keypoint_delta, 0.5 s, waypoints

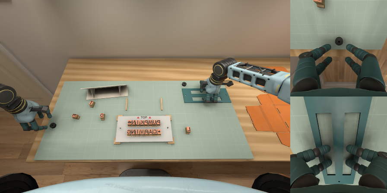R 326 626 401, 0 100 0, 0 0 -100, 30, tips 19 -23 109, 19 22 109, -19 23 109, -19 -23 109. L -451 565 230, 0 100 0, 0 0 -100, 34, tips 19 25 131, 19 -26 131, -19 -25 131, -19 25 131. Base. Head 0 57. Camera 1430, 0 84 54, 100 0 0

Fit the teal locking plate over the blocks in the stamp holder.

R500501500501500483501500518t500509500i500491500m500491500r500509500 L500500500500500505501499496i500501500m500500500r500500500
